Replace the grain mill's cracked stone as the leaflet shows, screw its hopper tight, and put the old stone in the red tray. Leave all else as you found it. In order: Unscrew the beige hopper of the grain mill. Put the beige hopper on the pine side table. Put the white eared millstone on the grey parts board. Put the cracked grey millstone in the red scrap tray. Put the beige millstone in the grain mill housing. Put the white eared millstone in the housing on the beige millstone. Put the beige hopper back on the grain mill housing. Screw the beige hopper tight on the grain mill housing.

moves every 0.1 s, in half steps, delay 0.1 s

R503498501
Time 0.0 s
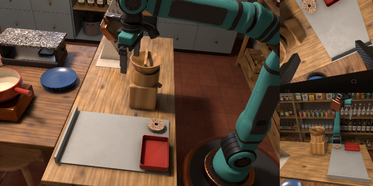C540 R502625442500600500465500406110

E510503
E535510
E566518
E589525
E592526
E571520
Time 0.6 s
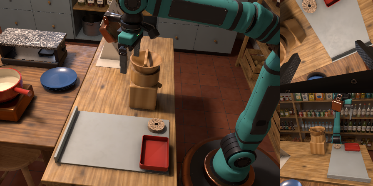C540 R502625442500600500465500406110

hold
hold
hold
hold
hold
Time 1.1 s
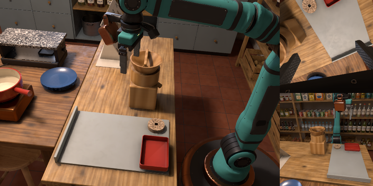C540 R502625442500600500465500406110

hold
R503498503501500502500
R508500516502500506500
R514502538505500513500
R527506573509502524500
R538508610515504535500
R549512638519504544500
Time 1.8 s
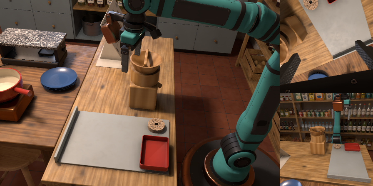C540 R503626446495600502465500406110

R553514653521504550500
R556514661523504553500
R554512659523504553500
R552510647522504549500
R546508630520504544500
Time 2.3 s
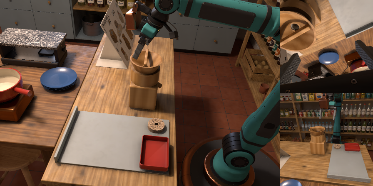C540 R513629475464592514463500407110

R536506600514502535500
R526504569512502523500
R516500539508502514500
hold
R505498507
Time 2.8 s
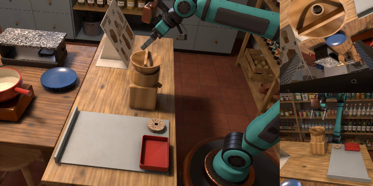C540 R519630494445581523462500408110

R503498501501500502500
hold
hold
hold
R503504501488514497460
R503512501475530491460
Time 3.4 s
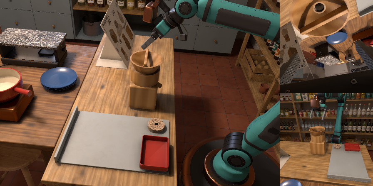C540 R519630495444580523461500408110

R501526502455558482460
R500536500440582473460
R500542500433602465470
R500546500434614460500
R501546501444622454500
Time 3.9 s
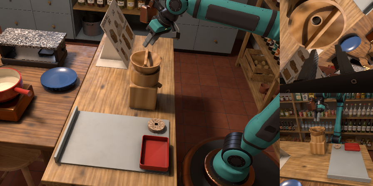C540 R519636495462591517429483432034

R503546499453620452500
R503554499467598460500
R502560499479568468500
R504558498489538481500
R504550500
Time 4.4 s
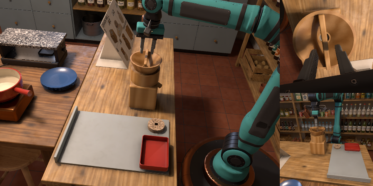C540 R519646495496600502400496501034

R502532500
hold
hold
hold
hold
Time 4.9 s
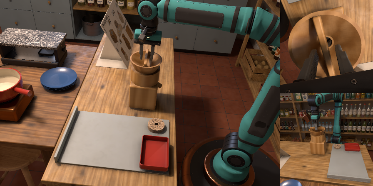C540 R519653495500600500400500509034

hold
hold
R504496498
hold
hold
R502498500500500500466
R502498500
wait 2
